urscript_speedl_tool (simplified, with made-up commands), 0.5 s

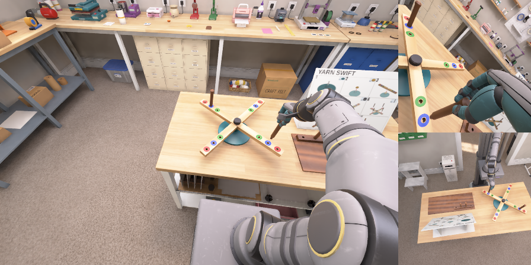R 309 432 387, 1 100 3, 17 -4 99, 6, tips 13 28 104, 20 44 105, 6 50 105. Base. Head 8 52. Camera 643, 0 79 62, 100 0 0

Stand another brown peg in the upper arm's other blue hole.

speedl(in_tool([0.008, -0.012, 0.029, -0.01, -0.01, 0.00]), a=5)
rq_move(255)
set_thumb([0.000, 0.000, 0.000])
set_index([0.000, 0.000, 0.000])
set_middle([0.000, 0.000, 0.000])
set_base([0.000, 0.000, 0.000])
set_head([0.00, 0.00])
